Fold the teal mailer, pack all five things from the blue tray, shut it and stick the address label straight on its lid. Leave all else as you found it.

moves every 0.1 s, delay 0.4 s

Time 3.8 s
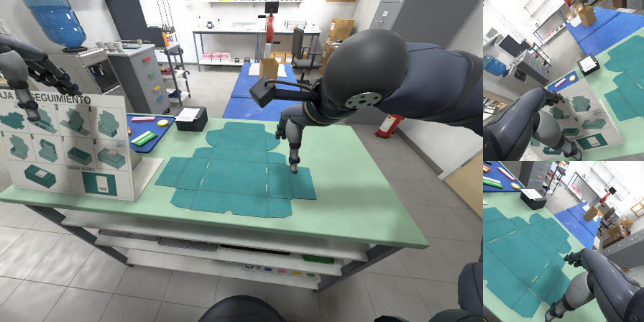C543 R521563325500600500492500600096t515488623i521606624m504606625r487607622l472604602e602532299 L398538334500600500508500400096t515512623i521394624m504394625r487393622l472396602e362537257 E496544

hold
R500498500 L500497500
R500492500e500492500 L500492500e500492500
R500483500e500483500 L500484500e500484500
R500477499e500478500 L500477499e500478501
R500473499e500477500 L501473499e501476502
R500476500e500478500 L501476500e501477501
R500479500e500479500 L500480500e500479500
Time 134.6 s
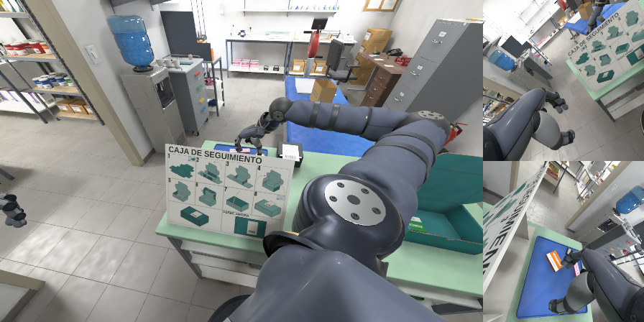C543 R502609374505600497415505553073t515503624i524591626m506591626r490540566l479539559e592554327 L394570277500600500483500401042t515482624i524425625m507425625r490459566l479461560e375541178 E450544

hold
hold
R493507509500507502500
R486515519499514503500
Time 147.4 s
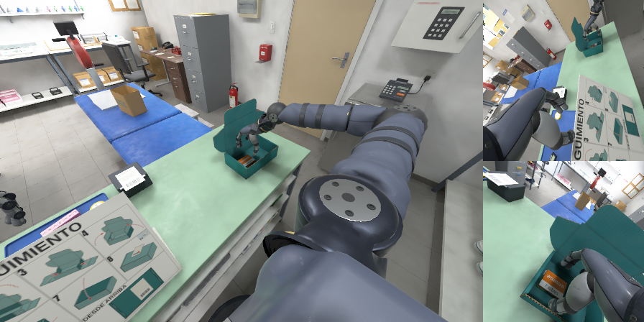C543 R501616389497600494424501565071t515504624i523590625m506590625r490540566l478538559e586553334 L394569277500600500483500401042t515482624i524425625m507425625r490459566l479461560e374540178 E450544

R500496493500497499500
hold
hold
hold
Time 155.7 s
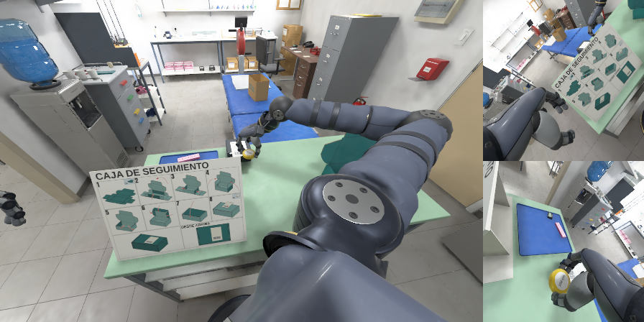C543 R502608373504600497416505554045t516516624i524576625m506576625r490542556l478542551e592553327 L394569277500600500483500401042t515482624i524425625m507425625r490459566l479461560e374541178 E450544

R502500500 B500500452
B500500443
R502500500 L501500501 B500500436
B500500430
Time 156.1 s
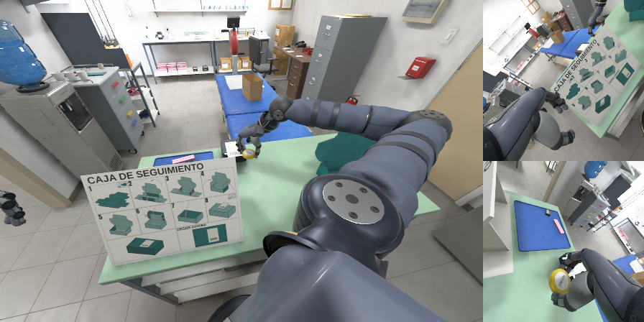C543 R502608373504600497416505554045t516516624i524576625m506576625r490542556l478542551e591553329 L394569277500600500483500401042t515482624i524425625m507425625r490459566l479461560e375541176 E450544

B500500426
B500500425
L501499500 B500500425
B500500428
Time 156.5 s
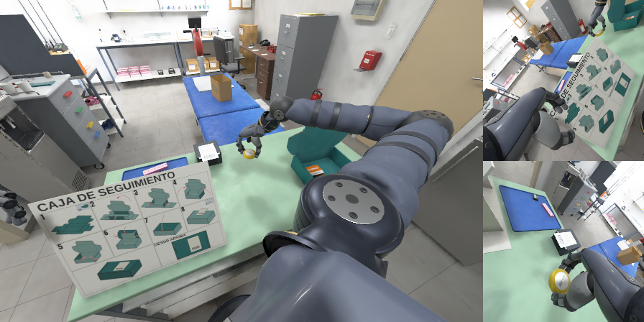C543 R503608373504600497416505554045t516516624i524576625m506576625r490542556l478542551e590553329 L394569278500600500483500401042t515482624i524425625m507425625r490459566l479461560e376541175 E450544

B500500433
B500500440
B500500448
L499500499 B500500458
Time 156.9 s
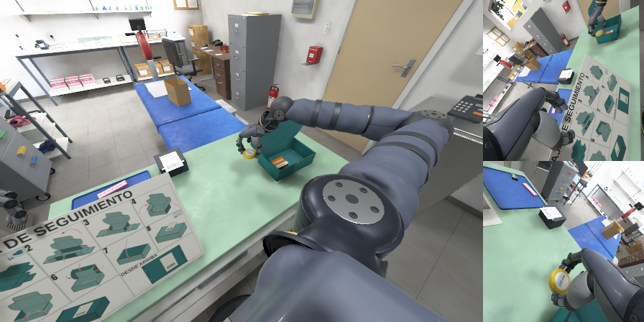C543 R503608373504600497416505554045t516516624i524576625m506576625r490542556l478542551e590553329 L394569278500600500483500401042t515482624i524425625m507425625r490459566l479461560e376541175 E450544

B500500470
R498500500 L499500498 B500500483
hold
R498499499
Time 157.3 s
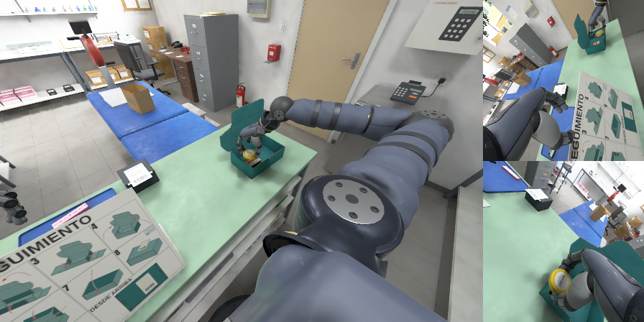C543 R503608373504600497416505554045t516516624i524576625m506576625r490542556l478542551e591553328 L394569278500600500483500401042t515482624i524425625m507425625r490459566l479461560e375541176 E450544

hold
hold
hold
R504505515501502500500
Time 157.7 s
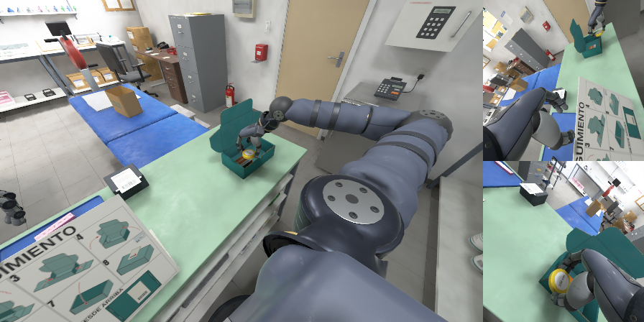C543 R502608373504600497416505554045t516516624i524576625m506576625r490542556l478542551e592553327 L394569277500600500483500401042t515482624i524425625m507425625r490459566l479461560e374541178 E450544

R508511530502505500500
R510516542502507500500
R512518549502507501500
R513519552503508501500
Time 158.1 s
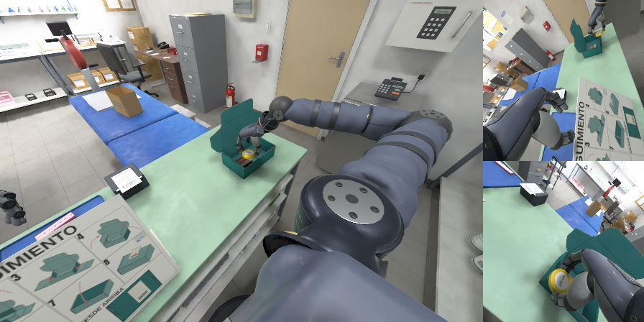C543 R502608374504600497416505554045t516516624i524576625m506576625r490542556l478542551e592553327 L394569277500600500483500401042t515482624i524425625m507425625r490459566l479461560e374541178 E450544

R513520552503508501500
R511525546503507500500
R509531537503506500500
R504537524
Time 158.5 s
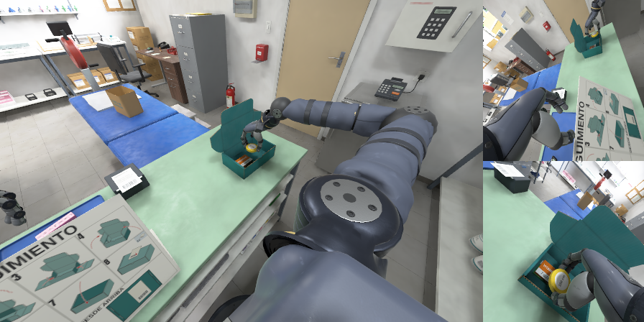C543 R507615393503600499422503562045t516516624i524576625m506576625r490542556l478542551e589553331 L394569277500600500483500401042t515482624i524425625m507425625r490459566l479461560e374541178 E450544

R501541511501502500500
R499539504
R499534501
R499526500
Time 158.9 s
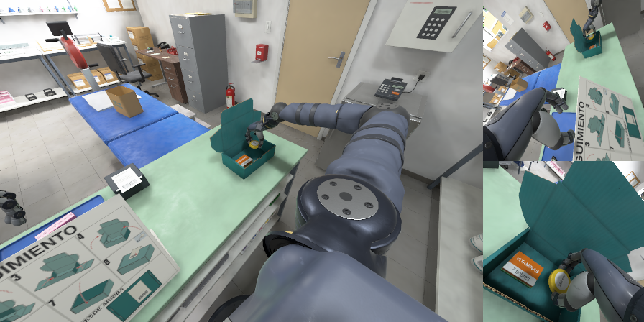C543 R511627412503600502428501570045t516516624i524576625m506576625r490542556l478542551e581555339 L394569277500600500483500401042t515482624i524425625m507425625r490459566l479461560e374541178 E450544

R500517500
R500508500
hold
hold
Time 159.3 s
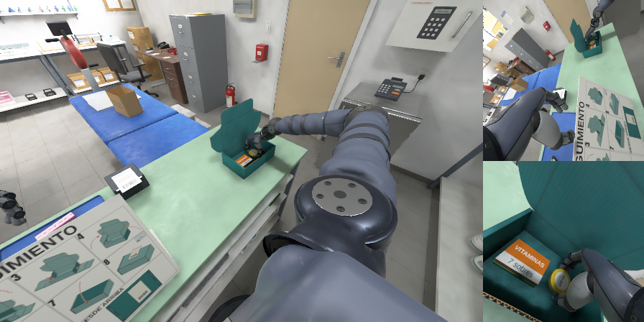C543 R511644414503600502429501570045t516516624i524576625m506576625r490542556l478542551e575558344 L394569277500600500483500401042t515482624i524425625m507425625r490459566l479461560e374541178 E450544

R500500500t501516497i499492498m500492498
Rt500505500i500497500m500497500
Rt500499500i500501500m500501500
Rt500498500i500502500m500502500
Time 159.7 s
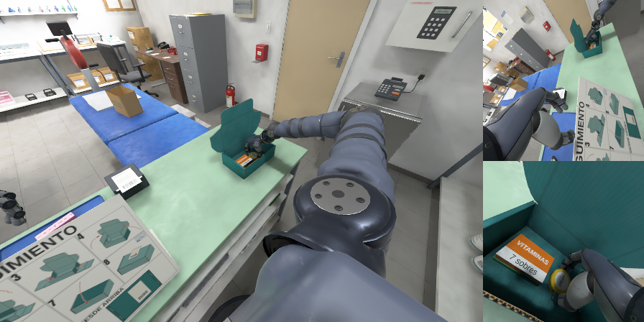C543 R511647414503600503429500570045t516516624i524576625m506576625r490542556l478542551e573559345 L394569277500600500483500401042t515482624i524425625m507425625r490459566l479461560e374541178 E450544

Rt500497500i500503500m500503500
Rt500497500i500504500m500504500
Rt500493500i500509500m500509500r500500503l501498502
Ri500509500r500499504l500499503
Rr500498507l500498506
Rt500499500i500501500r500500504
Rr500500503l500500503
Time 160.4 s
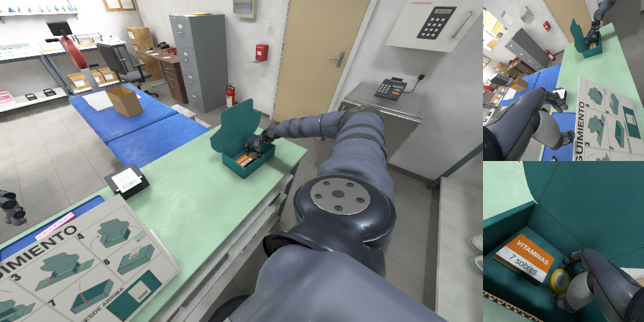C543 R511647414503600503429500570052t516512625i524579625m506580626r490542556l478542551e573559345 L394569277500600500483500401042t515482624i524425625m507425625r490459566l479461560e374541178 E450544

R500499500r500500502l501500502
R500497500r500500502
R500492500r500500502
R500486499r500499501l500500501
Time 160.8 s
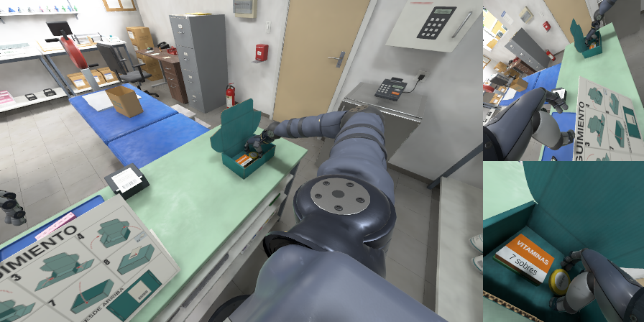C543 R511647414503600503429500570066t516506624i524588625m506587626r490541562l478539557e573559345 L394569277500600500483500401042t515482624i524425625m507425625r490459566l479461560e374541178 E450544

R500475499r500499501
R501465499
R501455495500499500500
R501451488500498500500
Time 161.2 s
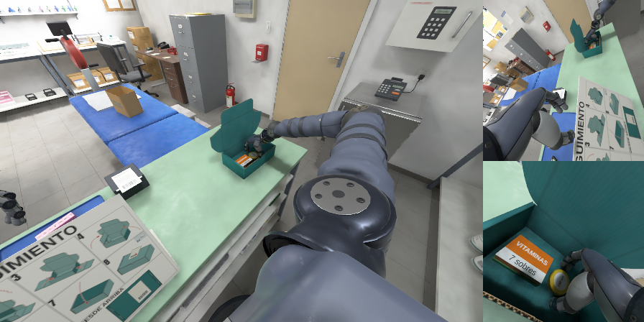C543 R511645414503600503429500570065t515507624i524587625m506587626r490541565l479539559e573558344 L394569277500600500483500401042t515482624i524425625m507425625r490459566l479461560e374541178 E450544

R496459473499496500500e520495484
R490470458497493500500e519497484
R487477451497492499500e517498484
R486481449497492499500e514498486
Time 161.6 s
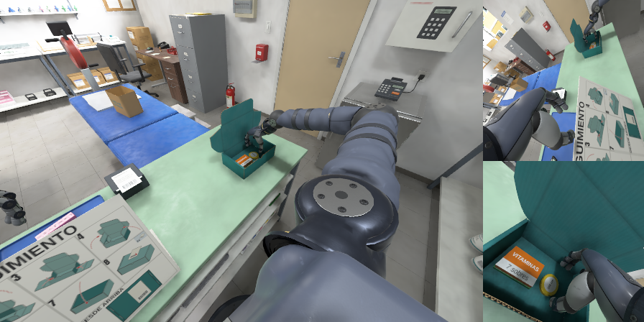C543 R511631413503600503429500570065t515507625i524587625m506587626r490540566l479539559e579555341 L394569277500600500483500401042t515482624i524425625m507425625r490459566l479461560e374541178 E450544

R487484451497492499500e512499487
R488486456497492500500e510500489
R490488464497494500500
R493491473497496500500
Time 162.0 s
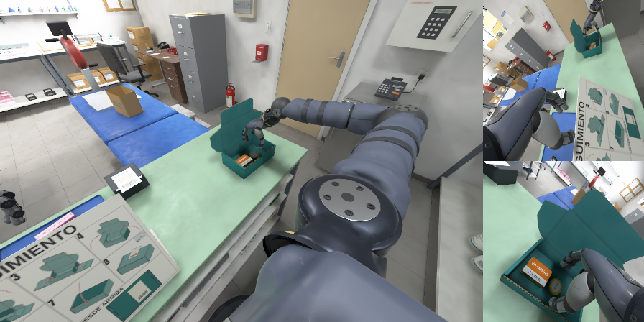C543 R508616397503600501423502564065t515507625i524587625m506587626r490540566l479539559e587553333 L394568277500600500483500401042t515482624i524425625m507425625r490459566l479461560e374541178 E450544

R496496485498497500500
hold
hold
hold
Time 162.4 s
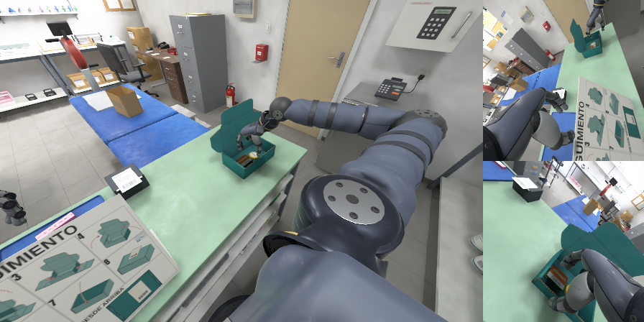C543 R503609378504600499417504555065t515507625i524587625m506587626r490540566l479539559e591553328 L394569277500600500483500401042t515482624i524425625m507425625r490459566l479461560e374541178 E450544

hold
B500500504
B500500512
B500500521
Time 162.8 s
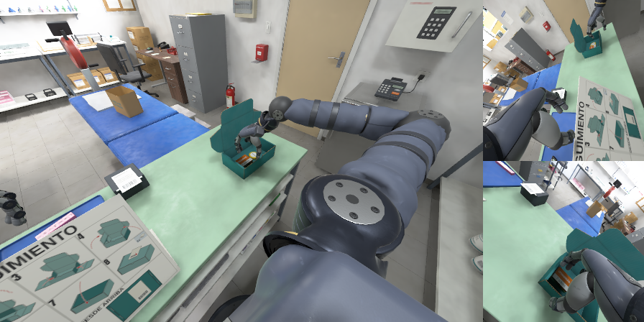C543 R502608374504600497415505553065t515507625i524587625m506587626r490540566l479539559e592553327 L394569277500600500483500401042t515482624i524425625m507425625r490459566l479461560e374541178 E450544

R498499500 L499500499 B500500530
B500500538
B500500545
R499500499 B500500552
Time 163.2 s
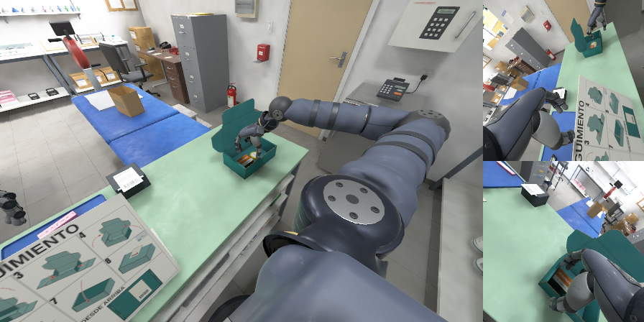C543 R502608374504600497415505553065t515507625i524587625m506587626r490540566l479539559e592553327 L394569277500600500483500401042t515482624i524425625m507425625r490459566l479461560e374541178 E450544

L500500499 B500500558
B500500564
B500500569
L499500499 B500500573
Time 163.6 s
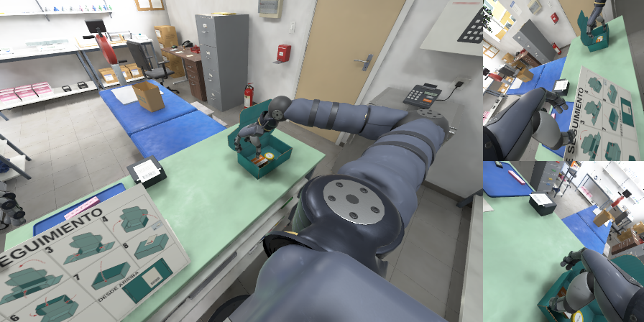C543 R501608374504600497415505553065t515507625i524587625m506587626r490540566l479539559e592553328 L394569277500600500483500401042t515482624i524425625m507425625r490459566l479461560e374541178 E450544

B500500576
B500500579
B500500581
R499499500 B500500581
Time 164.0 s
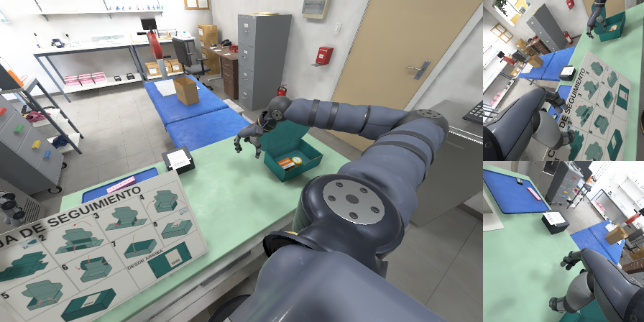C543 R501608374504600497415505553065t515507625i524587625m506587626r490540566l479539559e591553328 L394569277500600500483500401042t515482624i524425625m507425625r490459566l479461560e374541178 E450544

L500500499 B500500581
B500500580
B500500578
R501500499 B500500574
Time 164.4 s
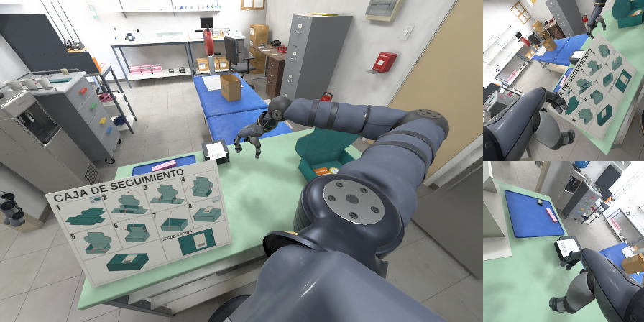C543 R501608374504600497415505553065t515507625i524587625m506587626r490540566l479539559e592553328 L394569277500600500483500401042t515482624i524425625m507425625r490459566l479461560e374541178 E450544

B500500571
B500500566
B500500560
B500500554
